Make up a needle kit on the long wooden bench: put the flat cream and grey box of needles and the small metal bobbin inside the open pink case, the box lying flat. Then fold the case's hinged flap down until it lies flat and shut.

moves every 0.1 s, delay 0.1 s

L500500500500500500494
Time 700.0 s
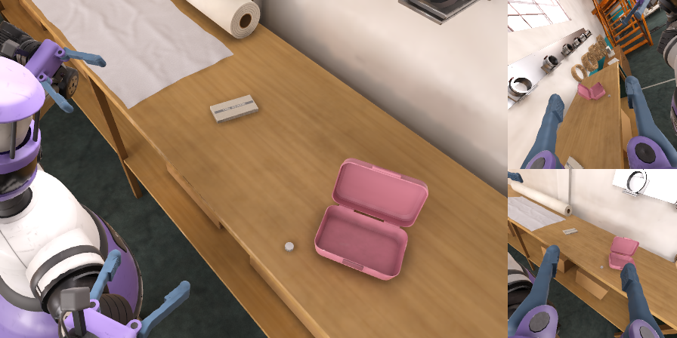C553 R462643314537529588592504460100e455698229 L415643412584507447448538423100e357704487

L506507507499497502500
L515517517498493506500
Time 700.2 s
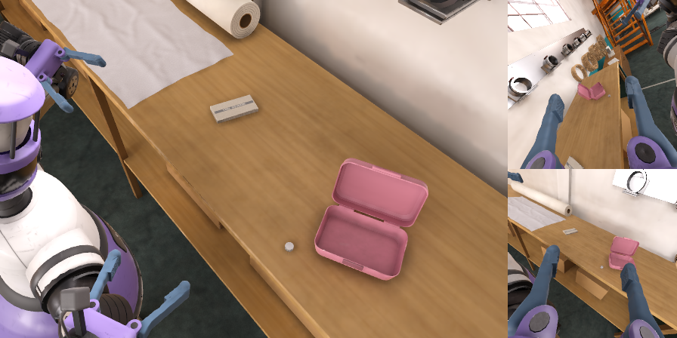C553 R462643314537529588592504460100e455698229 L415643413585507447449537423100e357704487

L522525525497490508500
L527530530497488510500
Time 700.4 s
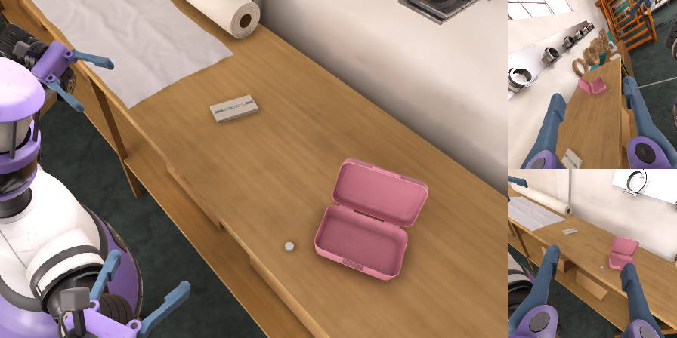C553 R462643314537529588592504460100e455698229 L419647417587511453452533419094e354706486

L528532532497488511500
L528533533497487511500
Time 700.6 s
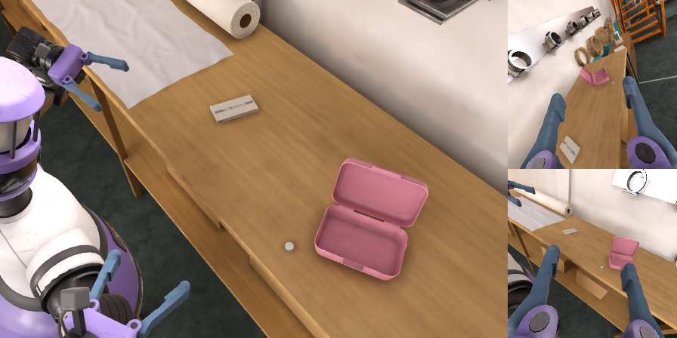C553 R462643314537529588592504460100e455698229 L425654424590517460457527414094e351709486

L528533533497486511500
L528532533497487511500
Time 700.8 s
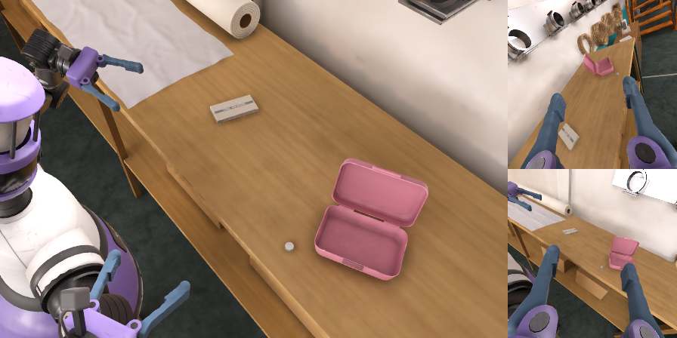C553 R462643314537529588592504460100e455698229 L432662431592523469464522409094e348712485

L528533533496487511500
L528533533496486511500
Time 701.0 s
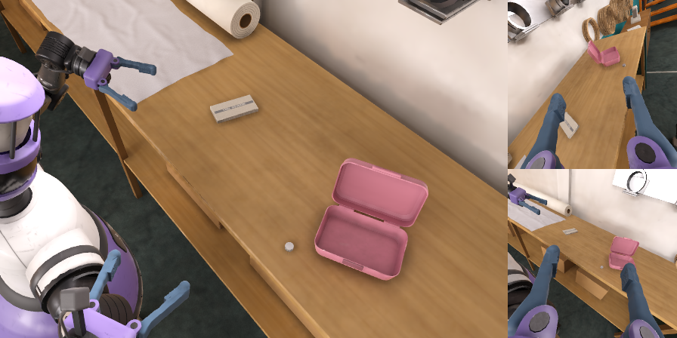C553 R462643314537529588592504460100e455698229 L438669439592530477471517406094e346713485

L528532533497486511500e509505499
L528532533497487511500e513505498
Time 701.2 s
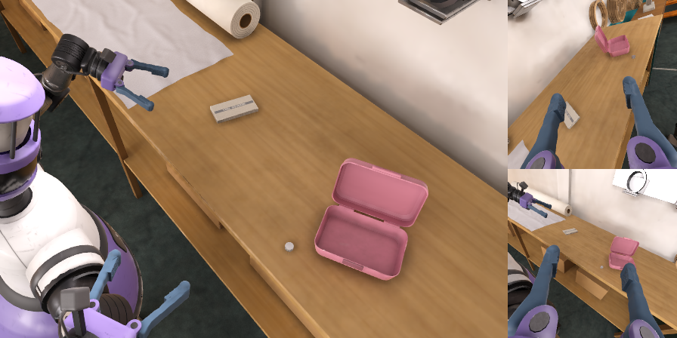C553 R462643314537529588592504460100e455698229 L444676446592537485480512403094e347714484

L528533532497487511500
L527532532497486510500
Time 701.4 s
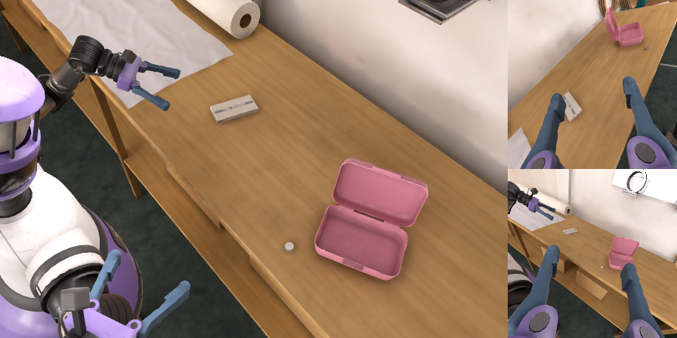C553 R462643314537529588592504460100e455698229 L450684453589545493488508401094e350715484

L527532532497486510500
L528532533497487511500
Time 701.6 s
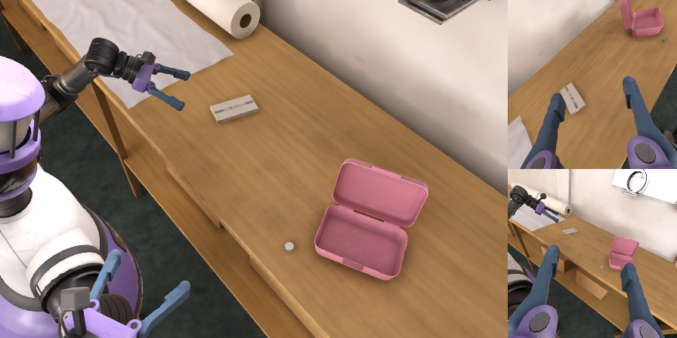C553 R462643314537529588592504460100e455698229 L456691461586551501498505400094e353716483

L528531532496487511500
L528531532496487510500
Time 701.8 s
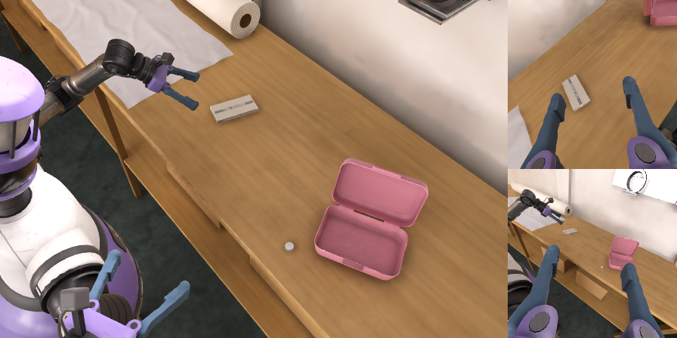C553 R462643314537529588592504460100e455698229 L463698468581559507507502400094e357716483

L527531532497487510500
L527532532497487511500
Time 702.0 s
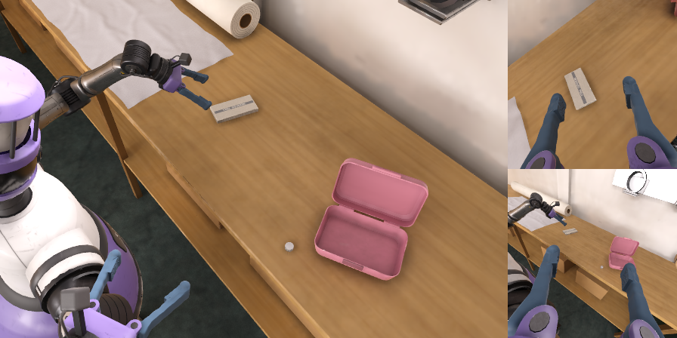C553 R462643314537529588592504460100e455698229 L469706475575565513517500401094e362716482

L526529530497487510500
L524527527497488509500
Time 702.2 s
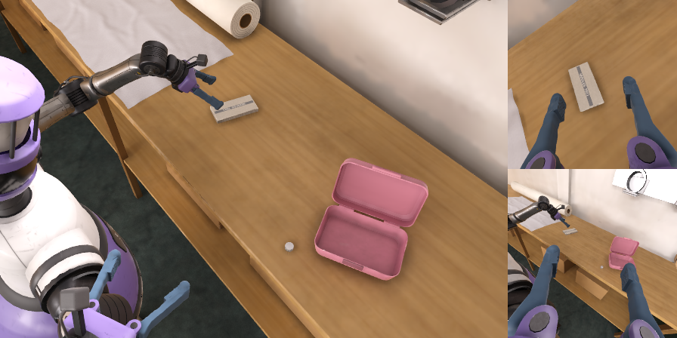C553 R462643314537529588592504460100e455698229 L474713482567572518526499404094e368716481

L520522523498490508500
L516517518499492506500
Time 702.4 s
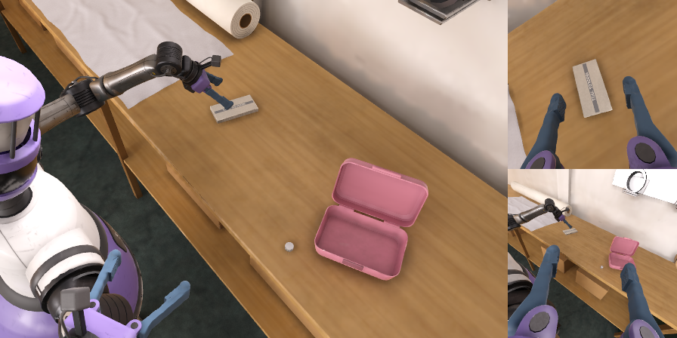C553 R462643314537529588592504460100e455698229 L479719488560577522535499406094e374715479

L510510511499495503500
L505503504
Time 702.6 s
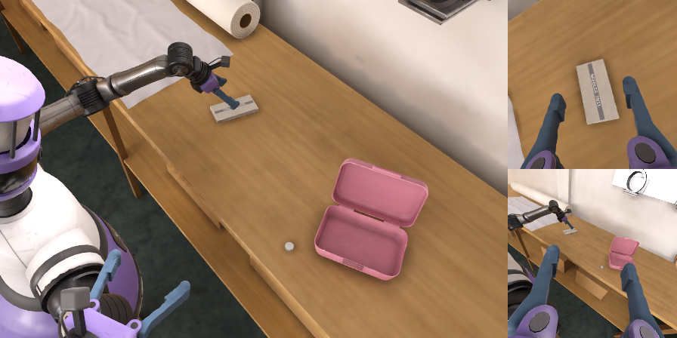C553 R462643314537529588592504460100e455698229 L482723492556580524539500408094e379714478

hold
hold
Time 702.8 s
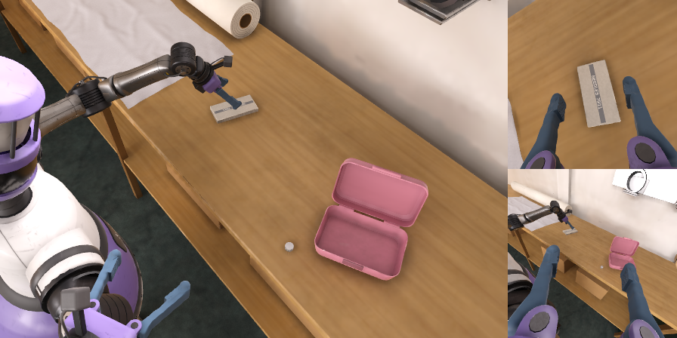C553 R462643314537529588592504460100e455698229 L483723492555580524540500408094e380713477

hold
hold
L505512502
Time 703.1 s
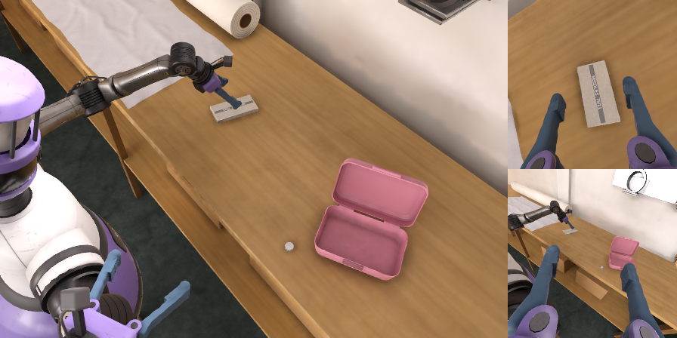C553 R462643314537529588592504460100e455698229 L483723492556580524540500408094e380713477

L509524504
L508528504
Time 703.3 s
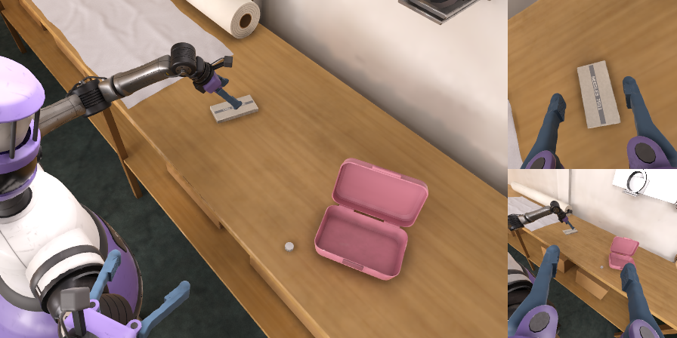C553 R462643314537529588592504460100e455698229 L484724492556579524540500408094e380714477

L505525502
L502520500
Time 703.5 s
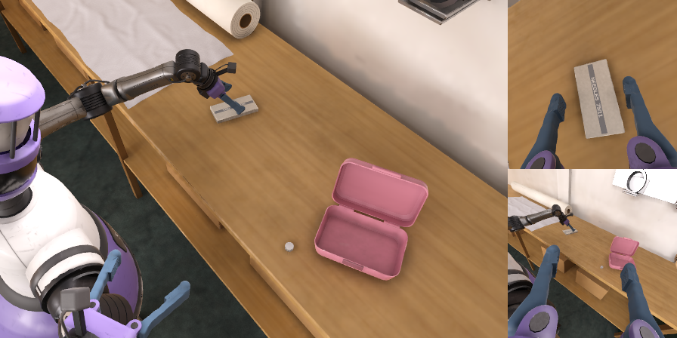C553 R462643314537529588592504460100e455698229 L486731493556580524540500408094e380716476

L501513500
L500507500
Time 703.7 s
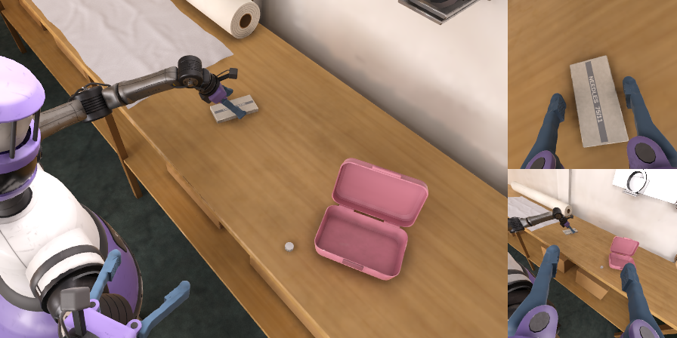C553 R462643314537529588592504460100e455698229 L486735493556580524540500408094e380718475

hold
hold
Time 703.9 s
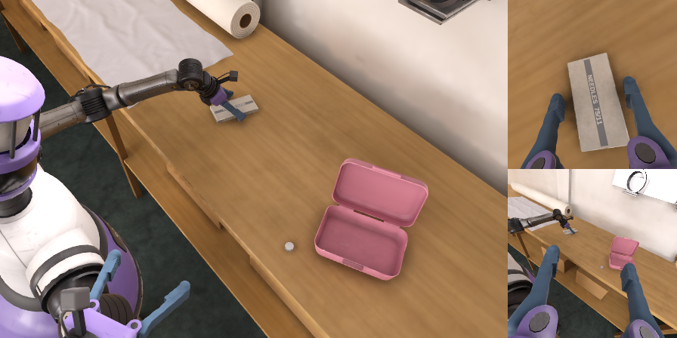C553 R462643314537529588592504460100e455698229 L486737493556580524540500408094e380719475

L500500500500500500471
L500500500
hold
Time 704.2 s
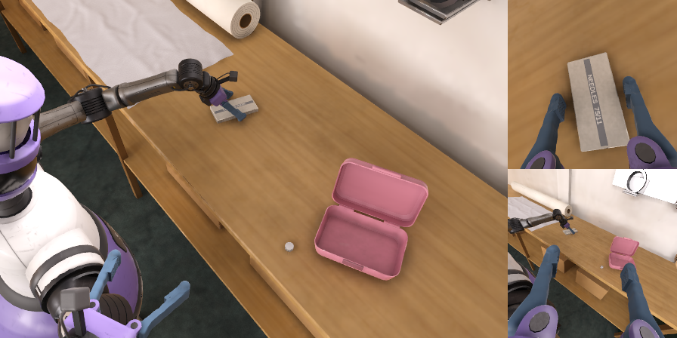C553 R462643314537529588592504460100e455698229 L486737493556579524540500408094e380719475

hold
hold
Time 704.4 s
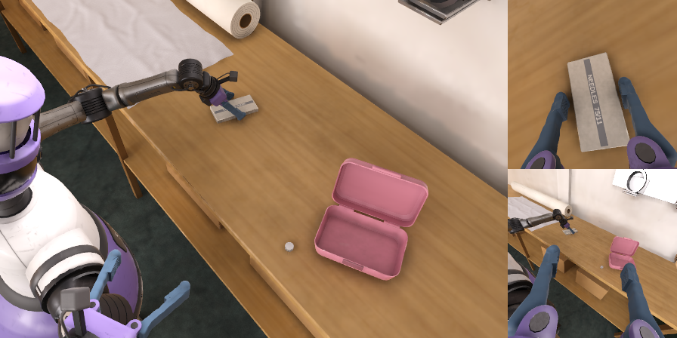C553 R462643314537529588592504460100e455698229 L486737493556579524540500408070e380719475

hold
L501499498
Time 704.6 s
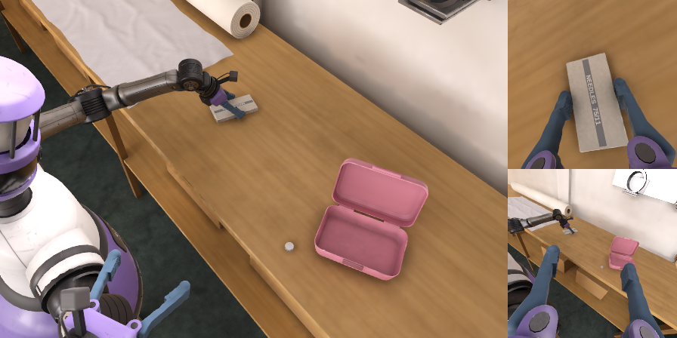C553 R462643314537529588592504460100e455698229 L486737493556579524540500408069e380719475

L503492490500500500495
L507484480500501500500
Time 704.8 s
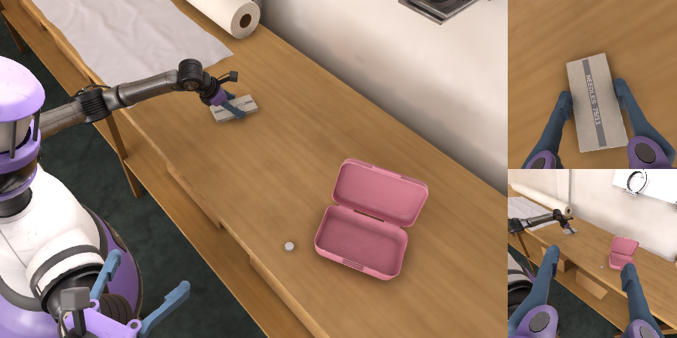C553 R462643314537529588592504460100e455698229 L486737493556580524540500408069e380719475

L512483467
L515487457500501500500e521501488
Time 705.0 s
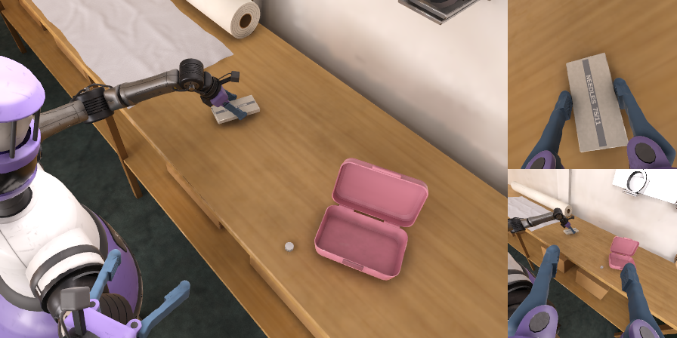C553 R462643314537529588592504460100e455698229 L488733487556579524539500408068e382718475

L517490453500502500500
L517492452
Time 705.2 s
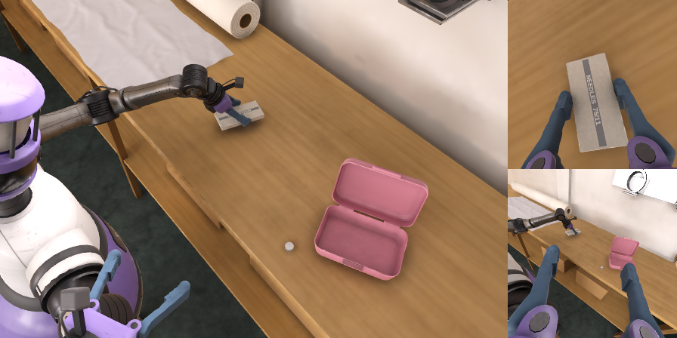C553 R462643314537529588592504460100e455698229 L492730477556579523538500408068e386718472

L517492450500502500500
L517494450500502500500
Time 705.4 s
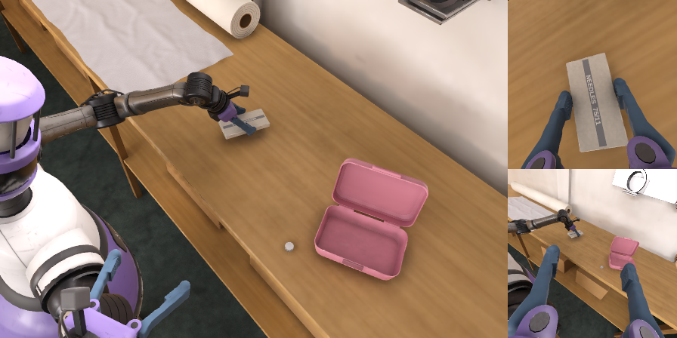C553 R462643314537529588592504460100e455698229 L496729466556579523537500407068e392718469

L518495451500502500500
L518496451500502500500
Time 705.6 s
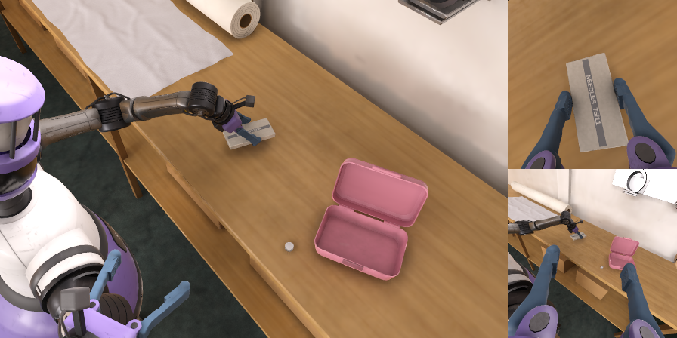C553 R462643314537529588592504460100e455698229 L500727455557580522536500407068e397717465

L517497451500503500500
L517497450500504500500
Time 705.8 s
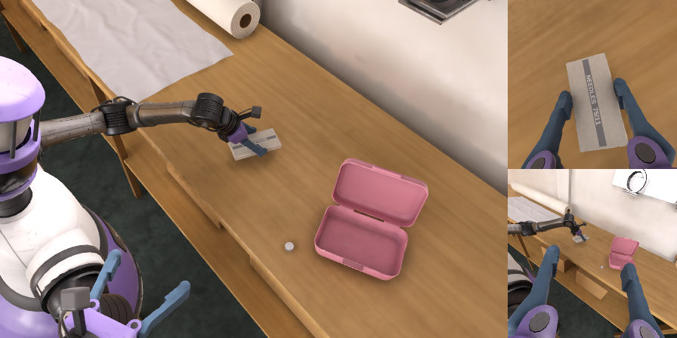C553 R462643314537529588592504460100e455698229 L504727444557580521534500406068e403716460

L517500450500506500500
L516502450500507499500e519491480
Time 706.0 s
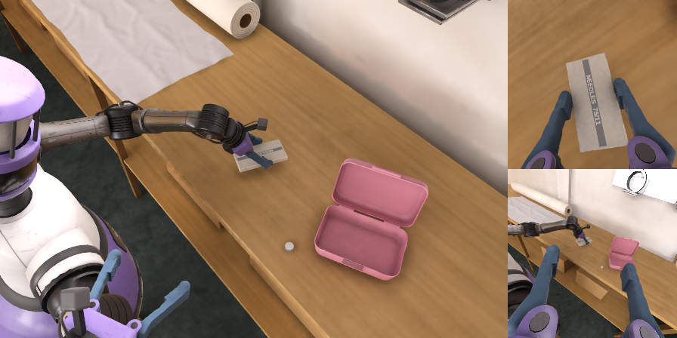C553 R462643314537529588592504460100e455698229 L508726433557580519531500405068e408715455

L516503451499506499500e519488480
L516503451499505500500e519483480
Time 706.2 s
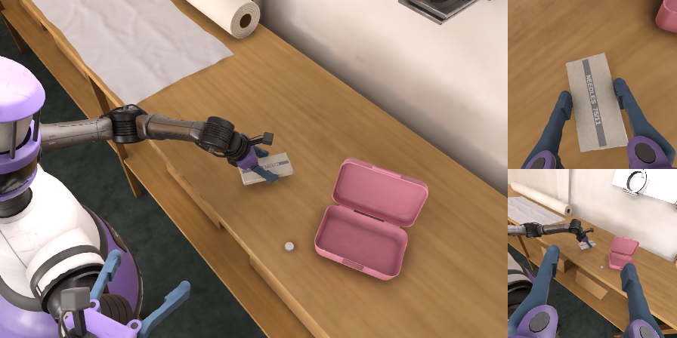C553 R462643314537529588592504460100e455698229 L511727422559579516526500404068e412713450

L515504455500504500500e518478482
L514505462e515481482
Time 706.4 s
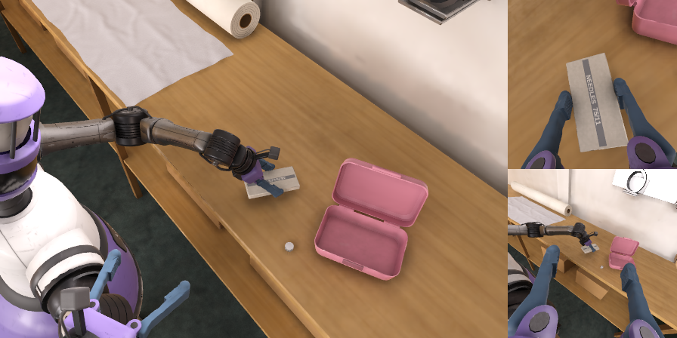C553 R462643314537529588592504460100e455698229 L515728411559580514523500403068e417709445

L511504470499502500500e512486483
L508503478e508488488
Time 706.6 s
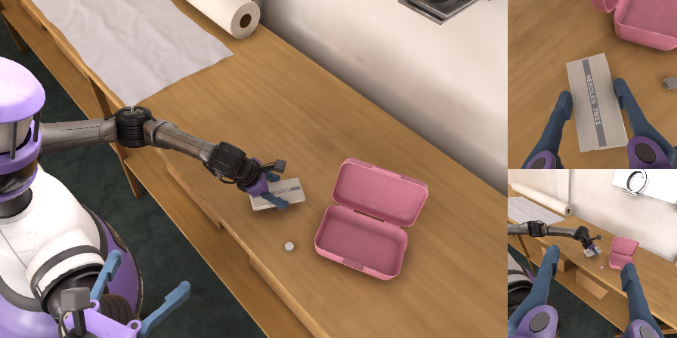C553 R462643314537529588592504460100e455698229 L518729403559579514522500402068e420705441

L504501489e505491494
hold
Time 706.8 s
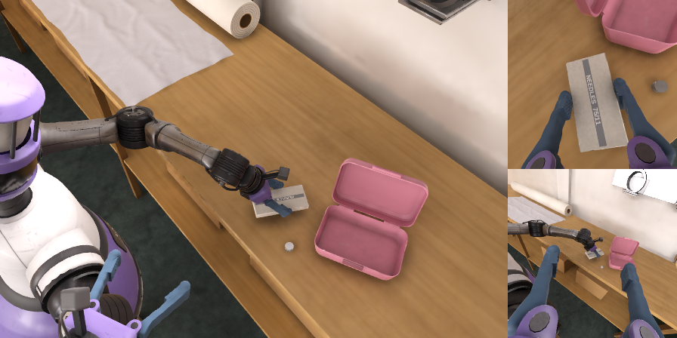C553 R462643314537529588592504460100e455698229 L519730399559580513521500402068e422702438

L500500500
hold
L500501500
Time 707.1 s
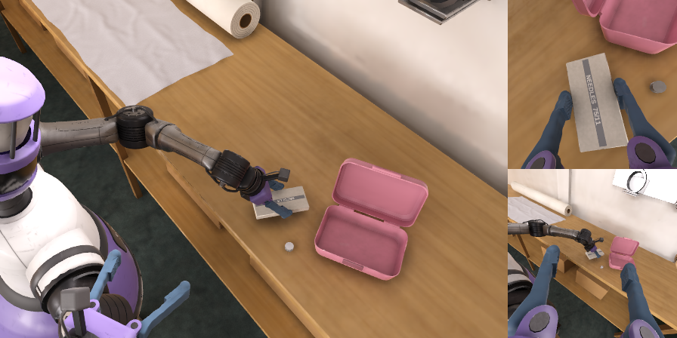C553 R462643314537529588592504460100e455698229 L520730399559580512521500402068e423701438

L501509500
L502517500
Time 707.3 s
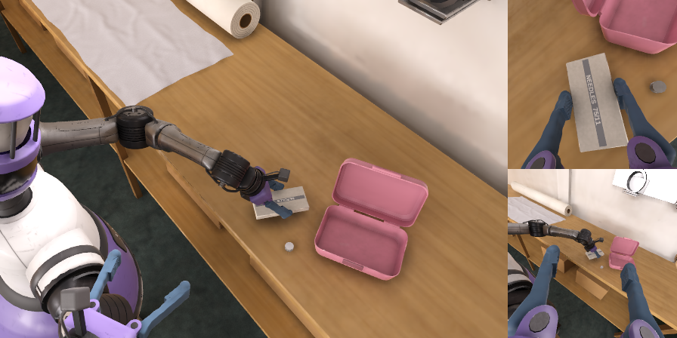C553 R462643314537529588592504460100e455698229 L520730399559580512521500402068e423701438

L502518499
L501513499
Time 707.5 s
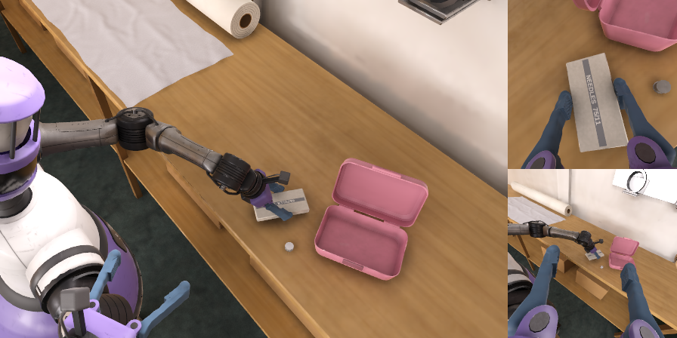C553 R462643314537529588592504460100e455698229 L520734399559580512521500402068e422703437

L500506500
L499502500
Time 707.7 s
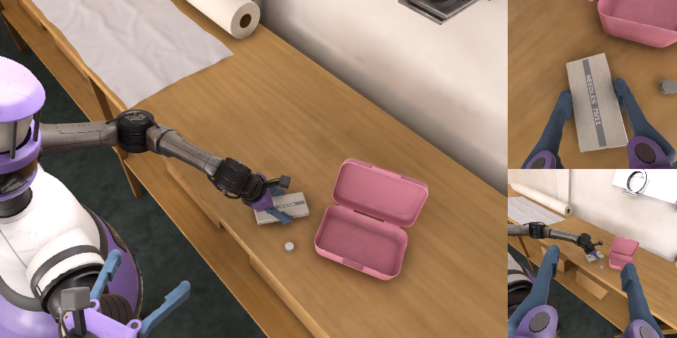C553 R462643314537529588592504460100e455698229 L520737399559580512521500402068e422705437

hold
hold
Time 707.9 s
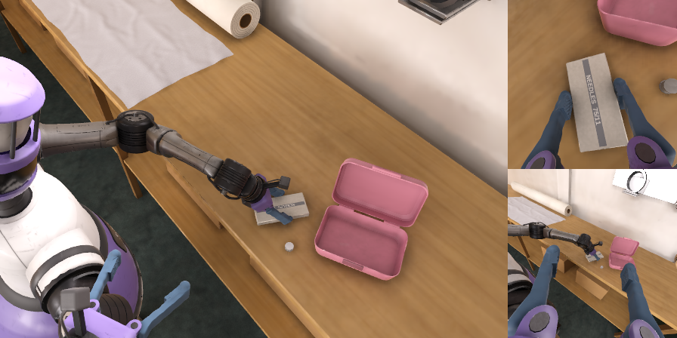C553 R462643314537529588592504460100e455698229 L520737399559579512521500402068e422705437

R500500500500500500494 L500500500500500500514
hold
